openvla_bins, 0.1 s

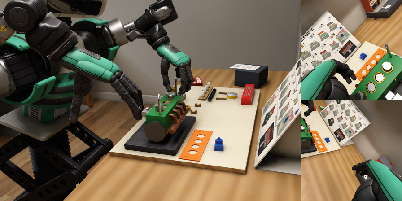R -86 25 627, 6 94 34, 99 -11 13, 96, tips 15 -12 123, 21 106 124, 4 106 125, -13 107 122, -28 104 102. L 75 -34 1004, 5 94 34, -82 -16 56, 28, tips 16 -25 125, 24 -69 125, 6 -69 125, -10 -40 66, -21 -39 59. Base. Camera 1256, -6 -94 -34

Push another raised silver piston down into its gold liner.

128 128 128 128 128 128 255 128 128 128 128 128 128 128 128 128 128 128 128 128 128 128 128 130 129 128 128 128 75 128 128 128 128 128 128 128 128 128 128 128 128 128 128 128 128 128 128
